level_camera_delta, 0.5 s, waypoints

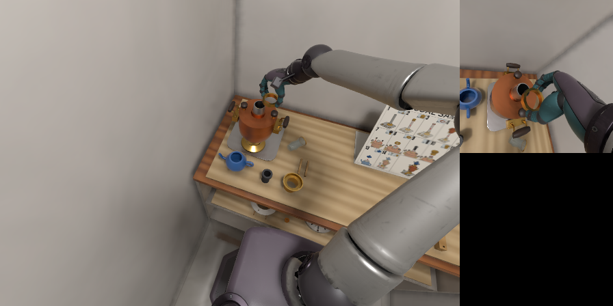R 146 543 550, 1 100 -1, -55 1 84, 52, tips 15 13 125, 24 80 126, 6 80 125, -10 43 56, -22 42 51. Base. Camera 858, 0 86 51, 100 0 0

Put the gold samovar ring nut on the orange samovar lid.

R464518507500492501485t501523496i499489499m500488497r500499500l500500500 B500500500
